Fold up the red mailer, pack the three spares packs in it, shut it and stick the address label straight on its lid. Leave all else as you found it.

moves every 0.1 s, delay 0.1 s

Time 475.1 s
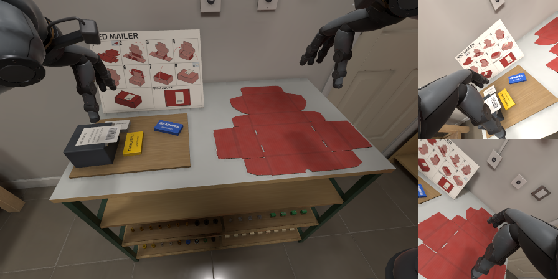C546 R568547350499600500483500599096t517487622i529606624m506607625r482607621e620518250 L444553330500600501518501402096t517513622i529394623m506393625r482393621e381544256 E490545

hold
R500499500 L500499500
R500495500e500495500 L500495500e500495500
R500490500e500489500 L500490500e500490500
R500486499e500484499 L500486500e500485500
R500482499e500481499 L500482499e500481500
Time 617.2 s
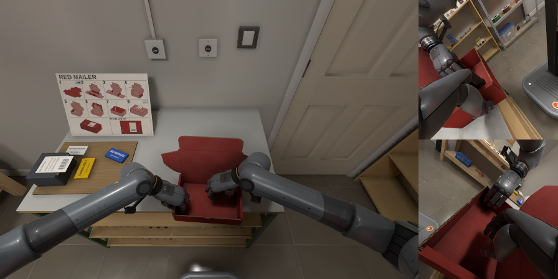C550 R512661317500600500400500507025t516526623i525567624m506568625r486568621e604598262 L472669307499600500400499507005t516463623i525442624m506441623r486441620e393597247 E500550

R494473500502505507500 Lt502489497
R490488500503508512500t500502500i500498500m500497500r500498500
R490496500503510514500t501504500i500499500m500499500
R489497500503511514500t501508498i500497499m500498499r500495500
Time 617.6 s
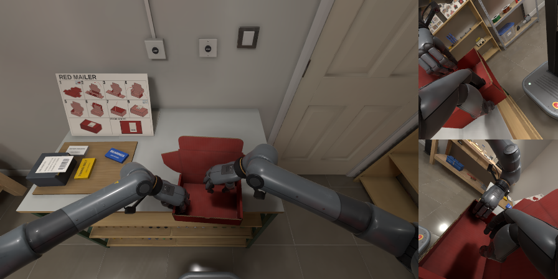C550 R508651317488599503402487516025t517526624i525568624m506567625r486568621e606599256 L472669307499600500400499507005t516463623i525442624m506441623r486441620e393597247 E500550

R489497500503511514500t500504500i500496500m500496500
R488497499503510514500
R486498500504509514500i500497501
R482501502504507514500t500503499i500499499m500499499
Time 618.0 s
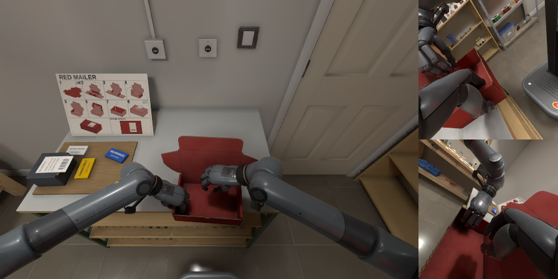C550 R503649317468594511411466529017t517531623i525564624m506564625r486564621e605604245 L472669307499600500400499507005t516463623i525442624m506441623r486441620e393597247 E500550

R471507507503502512500t500500501i500499500m500499500
R459512511503498511500t500499500
R453513514504496510500
R456513513504495509500
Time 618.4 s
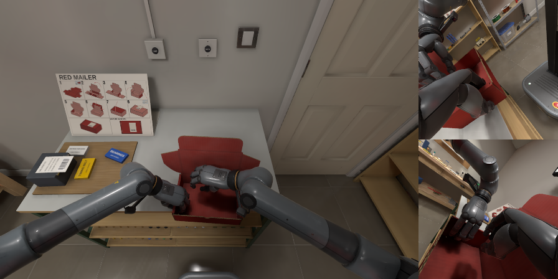C550 R488652320452586516419449529015t517531624i525563625m506563625r486564621e595610251 L472669307499600500400499507005t516463623i525442624m506441623r486441620e393597247 E500550

R474512508502497506500
R492512503 Lt501490496r500502499
R500512500 L500503500
R501511499
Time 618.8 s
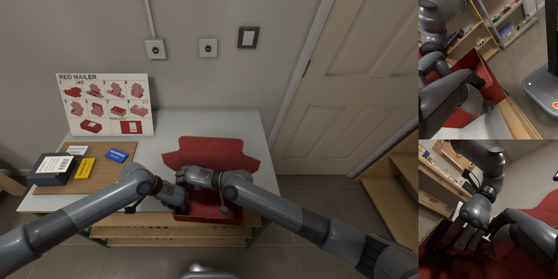C550 R478657323445582516422443525016t517530623i525563625m506563625r486564621e591609258 L472669307499600500400499507005t516463623i525442624m506441623r486441620e393597247 E500550

R502514499
R501517500
R501517500
Rm500495500
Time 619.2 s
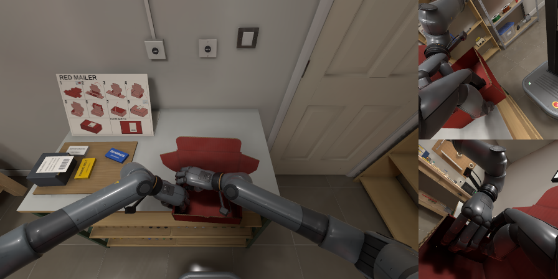C550 R478659324444581518423441524019t517530623i525564625m506567624r486564621e591609259 L471670308499600500400499507005t515463623i525442623m506441623r486441619e393597248 E500550

Rm500494500
Ri500497499m500492500
Rm500491500
Ri500497499 L500502500499500499500
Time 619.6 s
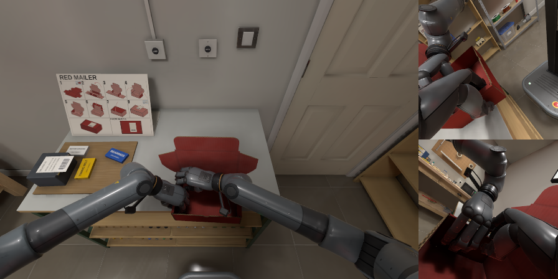C550 R478659324443580518423441524019t517531623i525564625m506567624r486564621e591609259 L471670308499600500400499507005t515463623i525442623m506441623r486441619e393597248 E500550

Ri500497500m500490500
Ri500497500
Rm500489499
Ri500497499
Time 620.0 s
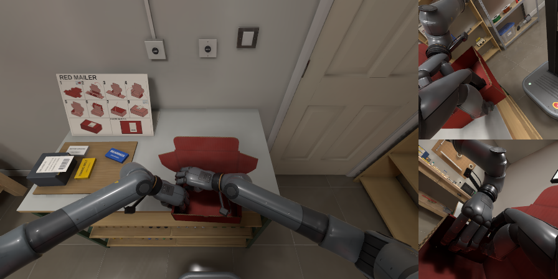C550 R478658324443580518423440524018t517531623i525563625m506566625r486564621e591609259 L471669308500600500400500507005t515463623i525442623m506441623r486441619e393597248 E500550

R502509501t500498500i500499499m500491498r500502500 L500501501t503482494i499510497m500505499r500503499
R502498501i500500499 L499500502499499500500t504476490i499513495m500506498
R507489498497499495500i500502500r500501500 Lt504476490i499514494m500507497r500504498
R518482494497500491500m500496499e510502482 Li499515494
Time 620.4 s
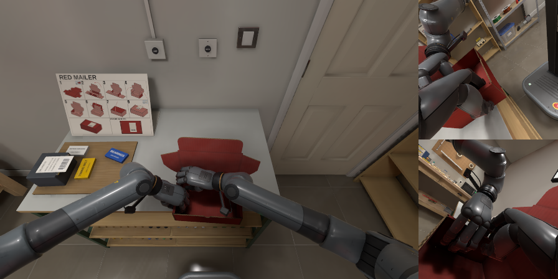C550 R479657323445582516422443524016t517529623i525562624m506560624r486565621e593609257 L471669308500600499400500506004t515462622i525441624m506441623r486441620e393597247 E500550

R528479490497502489500i500502500m500505500e514500476 L500499500
R531480489496502489500m500507501e516495480 L500499499
R529484489496502489500t500498501i500503501m500508501r500502500e516493485 L497500505
R527491489496503490500t500498500 L491501515500502500500
